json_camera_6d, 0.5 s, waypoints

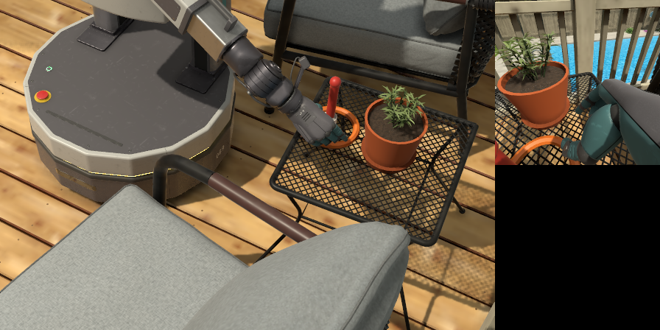R 210 -84 1903, 53 23 82, 52 67 -53, 25, tips 15 17 122, 15 78 123, 6 36 87, -8 31 78, -18 33 69. Camera 1940, 3 -62 -78
{"arm": {"position": [0.210, -0.084, 1.903], "rotation": [0.668, -0.706, -0.235, 0.523, 0.670, -0.526], "gripper": 0.025, "thumb": [0.015, 0.017, 0.122], "index": [0.015, 0.078, 0.123], "middle": [0.006, 0.036, 0.087], "ring": [-0.008, 0.031, 0.078], "little": [-0.018, 0.033, 0.069]}}

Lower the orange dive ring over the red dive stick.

{"arm": {"position": [0.162, -0.081, 1.833], "rotation": [0.667, -0.707, -0.236, 0.524, 0.670, -0.527], "gripper": 0.040, "thumb": [0.015, 0.007, 0.122], "index": [0.015, 0.088, 0.123], "middle": [0.007, 0.036, 0.086], "ring": [-0.008, 0.031, 0.078], "little": [-0.018, 0.032, 0.071]}}
